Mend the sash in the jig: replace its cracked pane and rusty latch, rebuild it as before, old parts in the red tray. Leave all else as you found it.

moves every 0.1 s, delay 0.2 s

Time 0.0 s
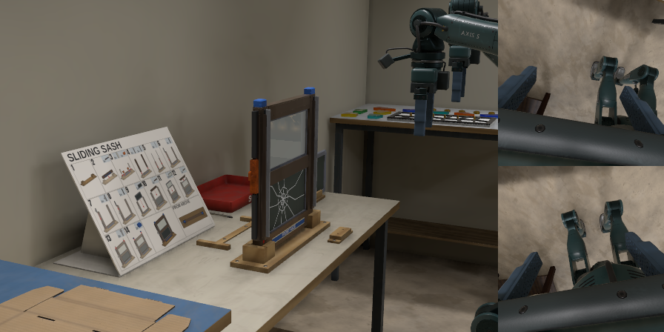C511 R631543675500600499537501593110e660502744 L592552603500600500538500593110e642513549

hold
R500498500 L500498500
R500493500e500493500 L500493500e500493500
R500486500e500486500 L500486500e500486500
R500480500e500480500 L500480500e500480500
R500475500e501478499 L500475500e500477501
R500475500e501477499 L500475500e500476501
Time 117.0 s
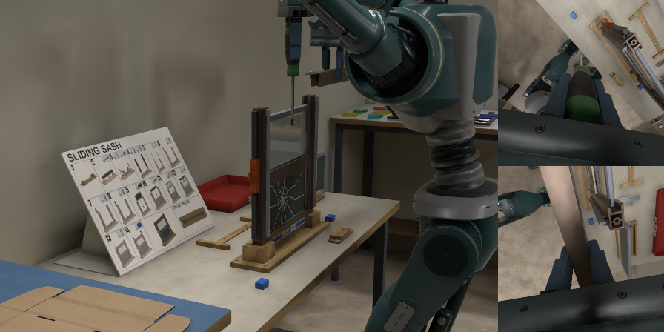C511 R556533690499600500411500546022e606483741 L524515606500600500487500599029e511471532

R547504545
R546509543500500499500
R541522539
R534536534
R523550526
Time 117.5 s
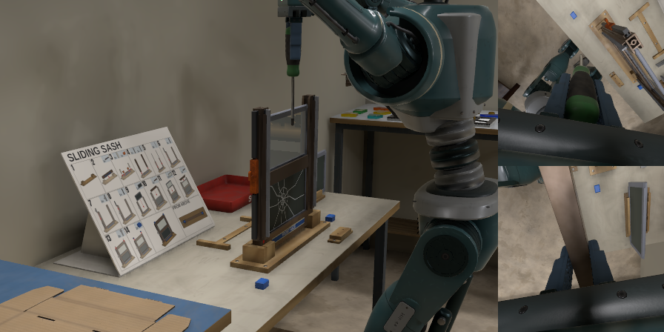C511 R580536713499600499411500546022e642503744 L524515606500600500487500599029e511471532

R514558518e531524481
R508562513e524518484
R506563511500500500500
R506564511
R506564511
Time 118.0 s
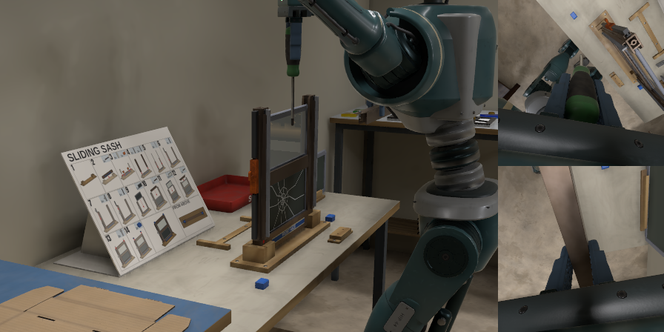C511 R589561724500600500411500546022e662519734 L524515605500600500487500599029e511471532

R506564511
R506564511e490489509
R506564510e480488516
R506564508500499500500e472493519
R504562506
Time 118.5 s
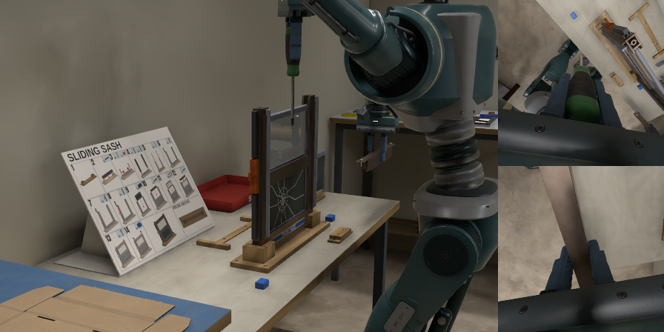C511 R592598731500600500412500547022e663517734 L524515606500600500487500599029e511470532

R502557503
R501546500
R501533499e479512507
R500521499e489510503
R500514500e493509501
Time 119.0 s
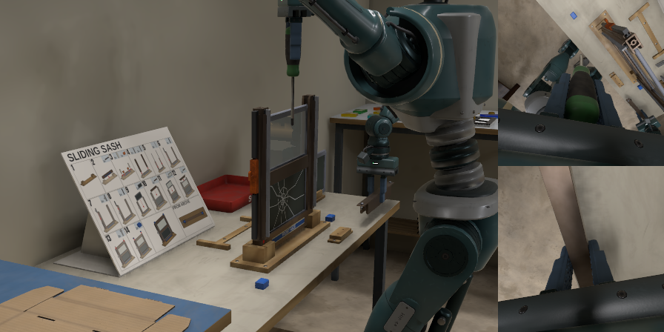C511 R594627733500600500411500546022e646517743 L524515606500600500487500599029e511470532

R500507500
hold
hold
R500501499499500500500
R500502499499500500512
R500501500
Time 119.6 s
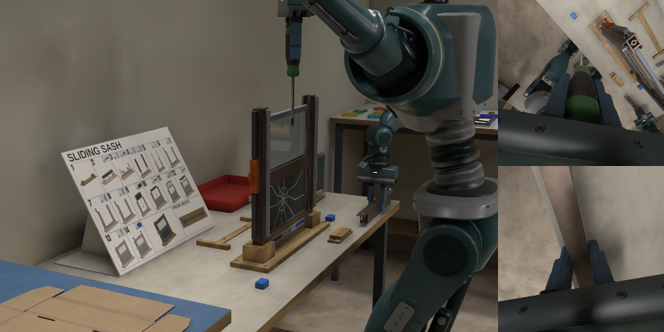C511 R594632733500600501411500546022e642521744 L524515605500600500487500599029e511470532

hold
R500498500
R500496500
R500484500
R500468500
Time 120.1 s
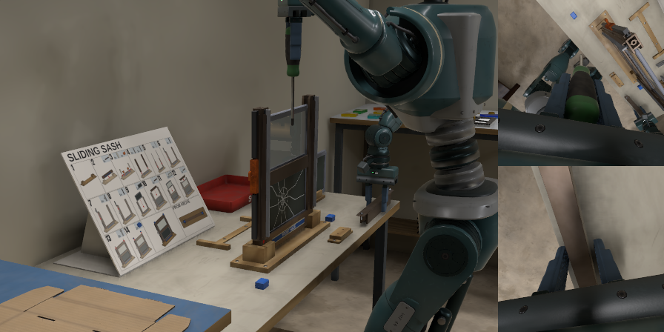C511 R594632733500600500411500546034e642521744 L524515605500600500487500599029e511470532

R499451499
R498441498
R495438496
R491438494
R488438490
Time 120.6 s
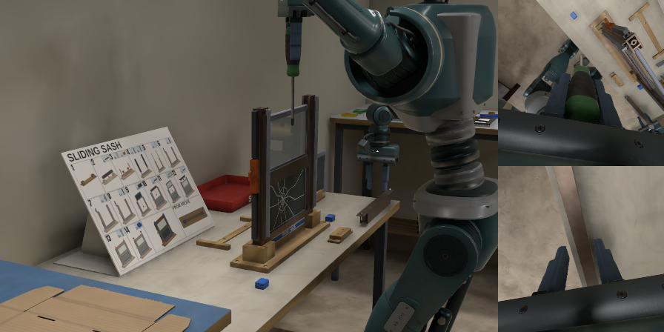C511 R593613732500600500411500546034e654514739 L524515605500600500487500599029e511470532

R485439488e506500497
R484440487e498503501
R483440487e490503506
R482440487
R482439486
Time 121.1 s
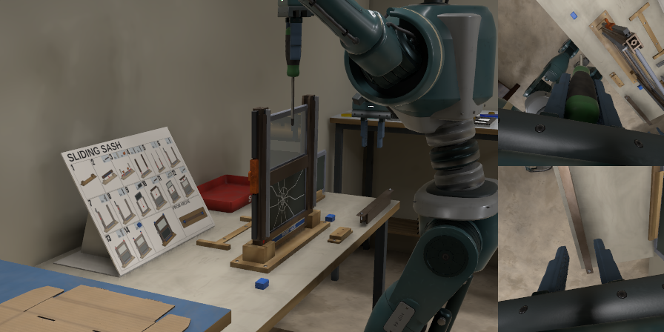C511 R587580727500600500411500546034e660512736 L524515605500600500487500599029e511471532

R482440486500501499500
R482440486
R480441485
R478443481500500500496e454478513
R472449474
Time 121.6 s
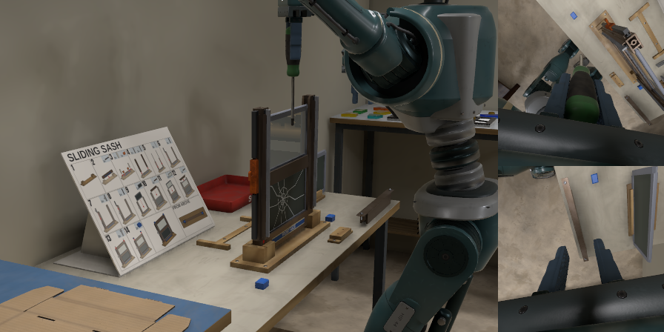C511 R578549720500600500411500546034e648511742 L524515605500600500487500599029e511471532

R467457467
R462471460500500500500
R458482456
R457492453e435475487
R457497452
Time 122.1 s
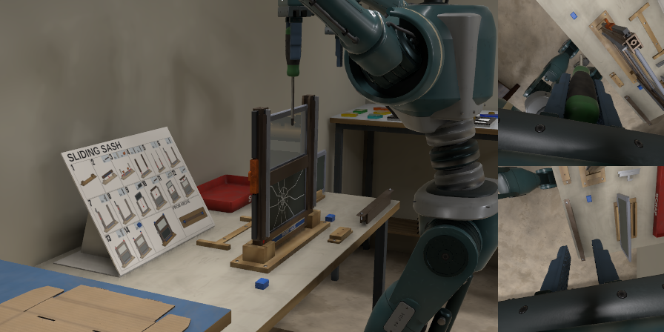C511 R563525705500600500411500546030e619497747 L524515606500600500487500599029e511471532

R457500452
R457501452
R457502452500500501500e446486467
R457505452500500501492e450489464
R461517457e457498467
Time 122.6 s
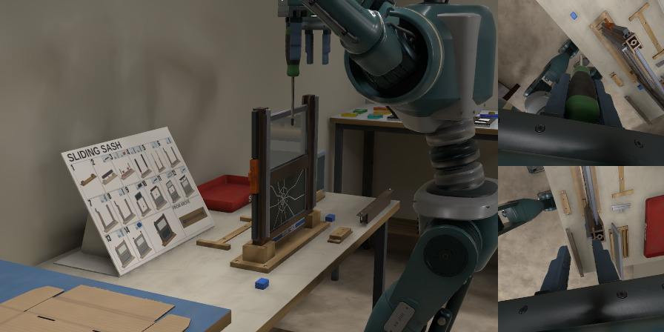C511 R541522680501600500411501546030e586487736 L524515606500600500487500599029e511470532

R468532464
R480548479
R491556491
R498552499
R500540500e498517504
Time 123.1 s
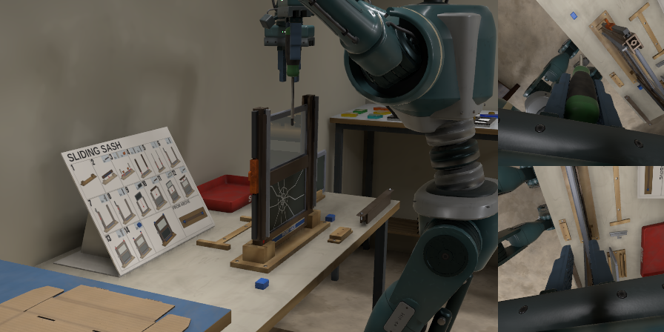C511 R524534659501600501411500546022e565488721 L523515605500600500487500599029e511470532

R500528500
R500519500500500500478
R500510501
hold
hold
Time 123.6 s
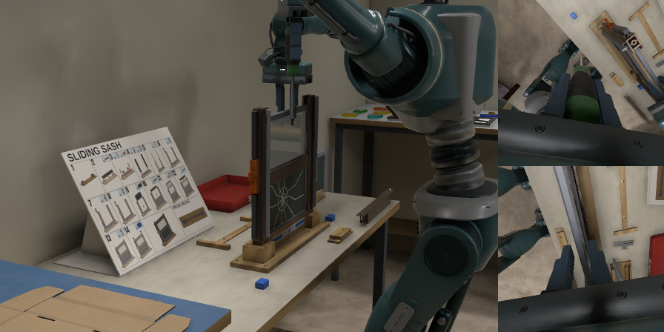C511 R523554659500600500411500546016e563498722 L524515605500600500487500599029e511471532

hold
hold
R500484500
R500467500
R500451500
R500443499
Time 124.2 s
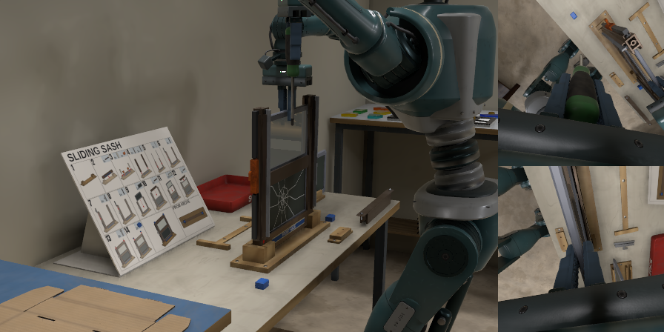C511 R523553659501600500411500546009e563497722 L523515606500600500487500599029e511471532

R499440500e506470493
R499443500e506470491
R500450500
R500456500e507475491
R500461503e511472492
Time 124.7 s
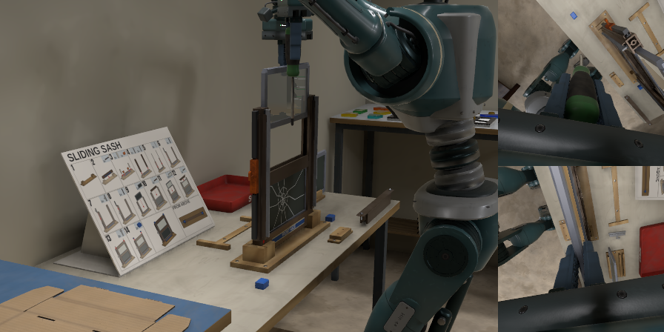C511 R523525659501600500411501546009e565484719 L524515606500600500487500599029e511470532

R500465510e516472495
R501478531e523483510
R502492552e528498524
R503501564e533502529
R503503566e532506527
